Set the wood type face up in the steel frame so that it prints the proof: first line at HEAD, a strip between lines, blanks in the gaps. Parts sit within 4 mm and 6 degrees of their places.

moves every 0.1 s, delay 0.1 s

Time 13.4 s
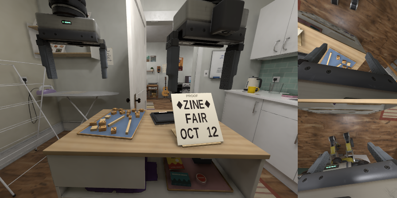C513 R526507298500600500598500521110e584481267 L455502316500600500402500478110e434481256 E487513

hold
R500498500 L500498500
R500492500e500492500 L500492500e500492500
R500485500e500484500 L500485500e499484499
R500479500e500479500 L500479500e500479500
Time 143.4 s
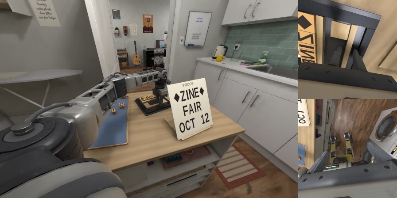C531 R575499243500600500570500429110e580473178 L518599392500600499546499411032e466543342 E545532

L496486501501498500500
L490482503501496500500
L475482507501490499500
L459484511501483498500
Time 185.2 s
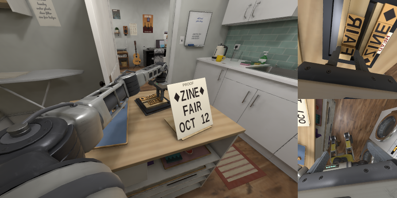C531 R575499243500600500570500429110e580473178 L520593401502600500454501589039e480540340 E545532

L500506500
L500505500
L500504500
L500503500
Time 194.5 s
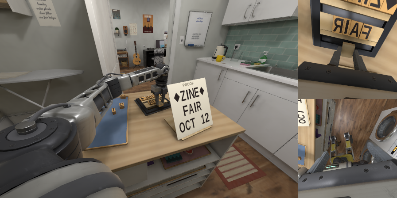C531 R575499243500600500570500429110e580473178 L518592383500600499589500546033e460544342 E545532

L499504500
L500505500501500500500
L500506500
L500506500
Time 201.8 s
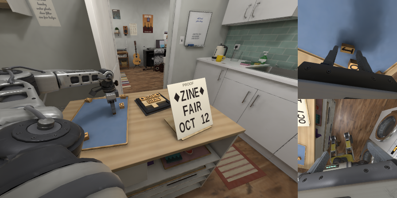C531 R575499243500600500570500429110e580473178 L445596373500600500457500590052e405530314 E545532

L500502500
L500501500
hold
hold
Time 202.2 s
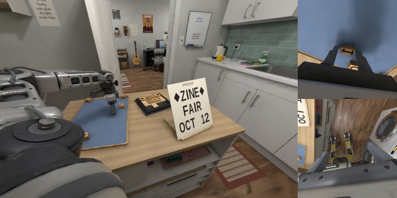C531 R575499243500600500570500429110e580473178 L445598373500600500457500590052e405530315 E545532

L500500500500500500481
hold
hold
hold
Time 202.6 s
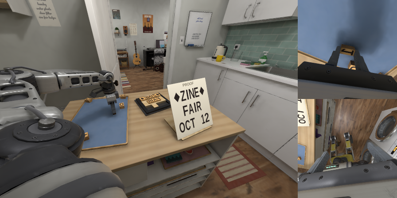C531 R575499243500600500570500429110e580473178 L445598373500600500457500590039e405530315 E545532

hold
L500499500500500500494
hold
L500500500
hold
L500500500
L500496500e498503498
L500490500
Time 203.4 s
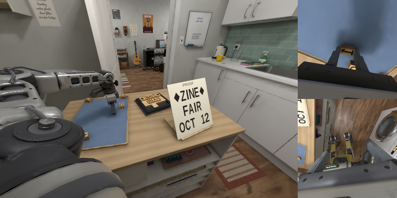C531 R575499243500600500570500429110e580473178 L445598373500600500457500590039e405530315 E545532

L500484500
L501481500500501500500
L503480500500505500500
L506482501500510500500
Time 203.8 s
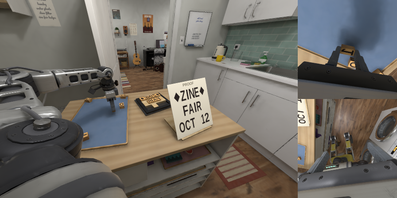C531 R575499243500600500570500429110e580473178 L445592373500600500457500590039e404530314 E545532

L513488502500519500500
L520495503500529500500
L526499504500538500500
L530500505500545500500
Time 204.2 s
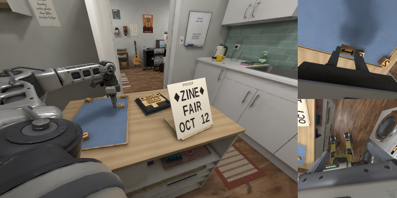C531 R575499243500600500570500429110e580473178 L451586374500600500484500599039e406531316 E545532

L532500506500549500500
L533500506500550500500
L534500505500551500500
L534500505500551500500
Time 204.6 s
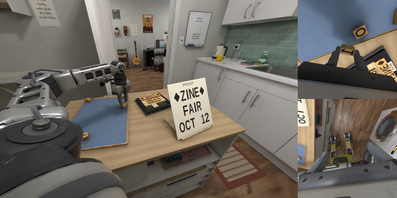C531 R575499243500600500570500429110e580473178 L464586376500600500552500585039e414536324 E545532

L534500506501551500500e523508517
L534500505501551500500e524505516
L534500505500551500500
L534501505500551500500
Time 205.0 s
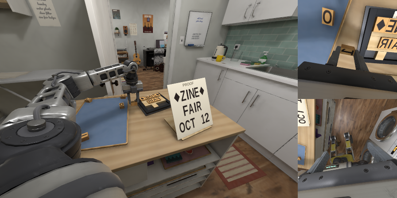C531 R575499243500600500570500429110e580473178 L479586378500600501597500525039e424539332 E545532

L534501506500551500500
L533501506501551500500
L531503505501547500500
L527505504500542500500
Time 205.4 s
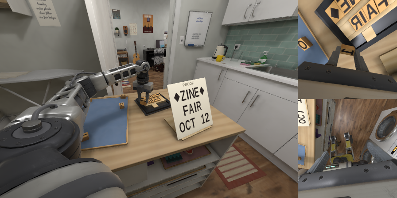C531 R575499243500600500570500429110e580473178 L494586380500600500587500451039e437542337 E545532

L521505503500533499500
L516504502500524499500
L509503501500514500500
L504503501500507500500
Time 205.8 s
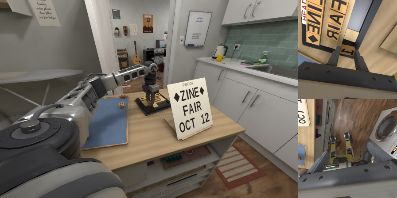C531 R575499243500600500570500429110e580473178 L503588382501600500552500414039e445543340 E545532

hold
hold
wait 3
L500501500
L500502501
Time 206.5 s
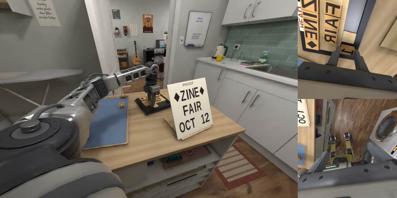C531 R575499243500600500570500429110e580473178 L504589382501600500546500411039e446544340 E545532

L500504501
L500505500
L500506500
L499506500
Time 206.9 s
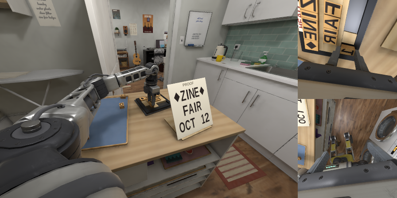C531 R575499243500600500570500429110e580473178 L504591382501600500546500411039e446544340 E545532

L500505500
L500503500
hold
L499500501
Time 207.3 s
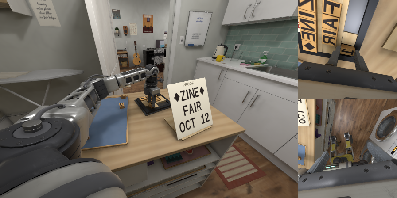C531 R575499243500600500570500429110e580473178 L504593382501600500546500411039e446545340 E545532

hold
hold
L500501501
L500504500
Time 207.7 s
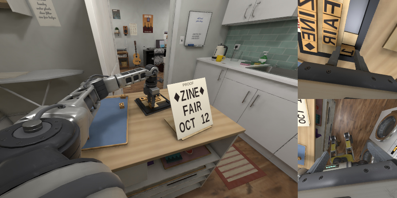C531 R575499243500600500570500429110e580473178 L504593382501600500546500411039e446545340 E545532

L501506500
L501506501
L502505501
L501504501
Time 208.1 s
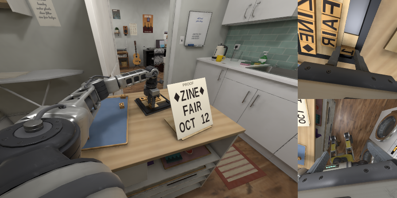C531 R575499243500600500570500429110e580473178 L504595383500600500546500411039e446545340 E545532

L501503500
L500502500
L500501500
hold
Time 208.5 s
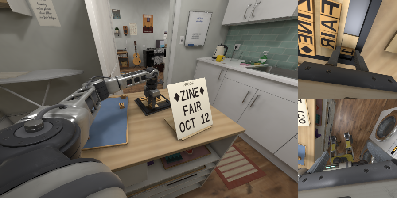C531 R575499243500600500570500429110e580473178 L505596383501600500546500411039e447546340 E545532

hold
L500500500500500500510
L500500500500500500506
hold
hold
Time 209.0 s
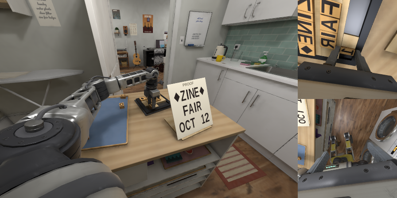C531 R575499243500600500570500429110e580473178 L505596383501600500546500411045e447546340 E545532

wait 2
L500497500
L500493499
L498489498500499500500
L493486495500496500500
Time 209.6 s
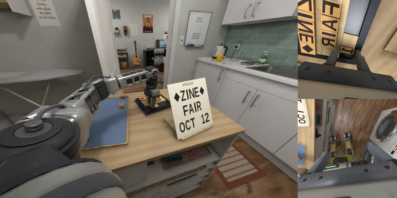C531 R575499243500600500570500429110e580473178 L505594383501600500546500411045e447546340 E545532

L482486487500489500500
L470488478500483500500
L456492469499475500500
L447496462499470500500
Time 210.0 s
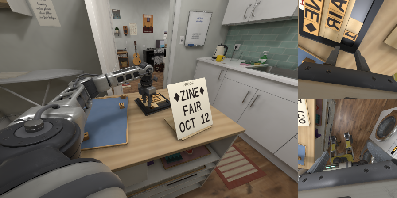C531 R575499243500600500570500429110e580473178 L495589376501600501563500422045e437543337 E545532

L442499458499467500500
L441500457499466500500
L441500456499465500500e447472448
L441500456499465500500
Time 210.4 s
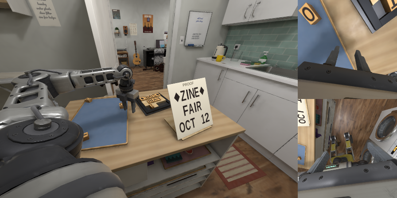C531 R575499243500600500570500429110e580473178 L470588358500600501592500461045e411534322 E545532

L441501456499465500500
L441503457499466500500
L442504458499467500500e478478428
L445505459499468500500e486484428
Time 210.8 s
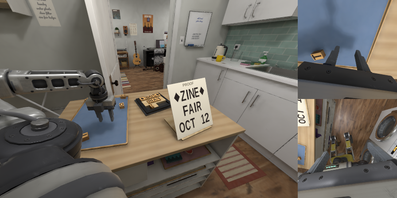C531 R575499243500600500570500429110e580473178 L444589339500600501599500512045e394522294 E545532

L453505465499472500500e494489439
L464505473500479500500e499493453
L478504484500487501500e500497472
L488503492499494501500e501498489
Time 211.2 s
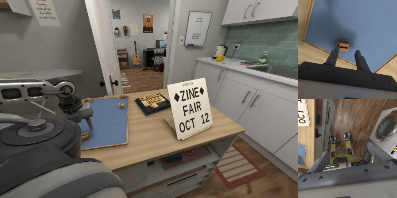C531 R575499243500600500570500429110e580473178 L426592326500600501588499548045e390517267 E545532

L495502497499498500500
hold
hold
hold
L500503500500500501507
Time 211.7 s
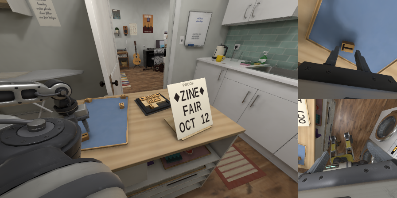C531 R575499243500600500570500429110e580473178 L424592324500600500586500551045e390517264 E545532

L500507500
L501510500
L500512500
L500510500
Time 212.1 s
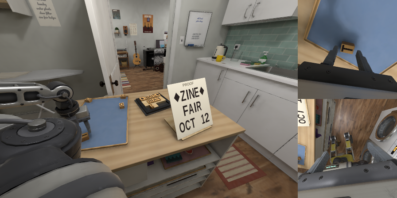C531 R575499243500600500570500429110e580473178 L424595324499600500586500551052e390517265 E545532

L500506500
L500503500
hold
hold
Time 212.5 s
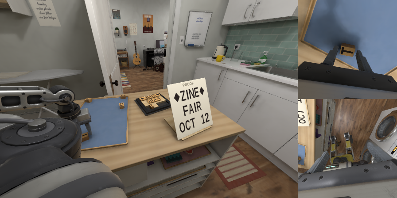C531 R575499243500600500570500429110e580473178 L424598324499600500586500551052e390517266 E545532

hold
L500500500500500500481
hold
hold
hold
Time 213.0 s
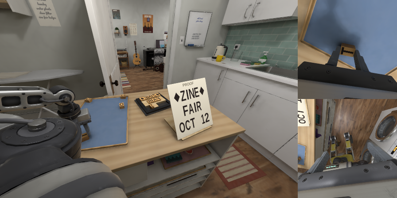C531 R575499243500600500570500429110e580473178 L424598324499600500586500551039e390517266 E545532

hold
L500500500500500500494
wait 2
L500495500
L500490500
L501485500
L502481501
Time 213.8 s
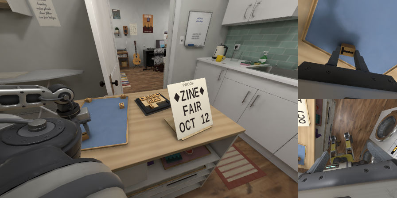C531 R575499243500600500570500429110e580473178 L424596324499600500586500551039e390517265 E545532

L506480504500503499500e500501500
L513483509500507499500
L525489518500512500500
L537495526500518501500
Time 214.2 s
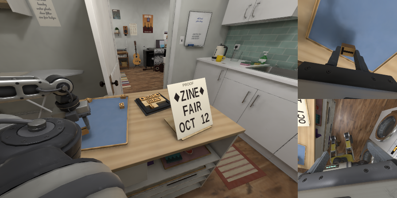C531 R575499243500600500570500429110e580473178 L427588326500600500589499547039e390516266 E545532

L548499534500524500500e506513564
L554500538500527500500e514519572
L557500540500528500500e522524573
L559500540500529500500
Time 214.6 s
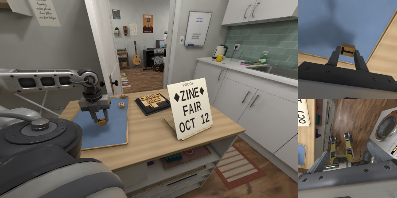C531 R575499243500600500570500429110e580473178 L447586340499600500599501515039e394521292 E545532

L560500541501529500500
L559501541501529500500
L559501541501529499500
L559501541500530500500
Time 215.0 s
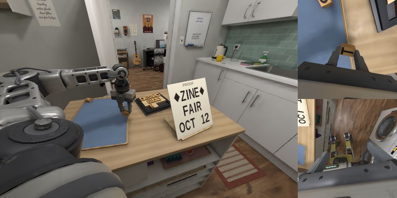C531 R575499243500600500570500429110e580473178 L472586358499600500596501472039e410533321 E545532

L559501541501530500500
L558501541501529500500e565515529
L556503539501528500500e566507522
L552504537502526500500
